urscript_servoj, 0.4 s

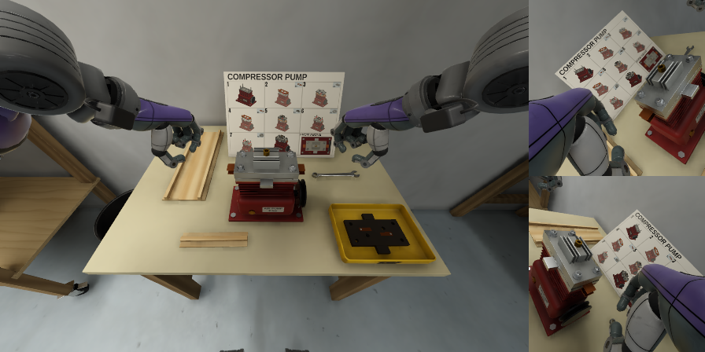R joints 128 70 -84 131 79 -67 36, 452 -173 233, 1 0 -100, 87 49 1, 9, tips 17 30 106, 18 64 108, 7 43 74, -10 40 65. L joints 115 65 -69 132 74 -76 44, 454 158 232, 0 0 -100, -91 41 0, 9, tips 17 -30 106, 18 -64 108, 6 -44 74, -10 -40 66. Torso joints 379. Base. Head 0 48. Camera 181 0 476, 67 0 -74, 0 -100 0
servoj([2.2273, 1.2172, -1.4649, 2.2895, 1.3810, -1.1708, 0.6272]) # right
rq_move(232) # right
set_thumb([0.017, 0.030, 0.106]) # right
set_index([0.018, 0.064, 0.108]) # right
set_middle([0.007, 0.043, 0.074]) # right
set_ring([-0.010, 0.040, 0.065]) # right
servoj([2.0004, 1.1283, -1.2065, 2.3061, 1.2831, -1.3293, 0.7715]) # left
rq_move(232) # left
set_thumb([0.017, -0.030, 0.106]) # left
set_index([0.018, -0.064, 0.108]) # left
set_middle([0.006, -0.044, 0.074]) # left
set_ring([-0.010, -0.040, 0.066]) # left
set_torso([0.379])
set_base([0.000, 0.000, 0.0000])
set_head([-0.0010, 0.8365])

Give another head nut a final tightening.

servoj([2.2265, 1.2213, -1.4630, 2.2788, 1.4052, -1.1680, 0.5962]) # right
set_thumb([0.017, 0.029, 0.106]) # right
set_index([0.017, 0.065, 0.108]) # right
set_middle([0.007, 0.044, 0.074]) # right
set_ring([-0.010, 0.040, 0.066]) # right
servoj([2.0526, 0.8965, -1.2716, 2.3423, 1.0902, -1.6767, 1.3709]) # left
rq_move(233) # left
set_index([0.018, -0.064, 0.107]) # left
set_ring([-0.010, -0.040, 0.065]) # left
set_base([0.000, 0.000, -0.0004])
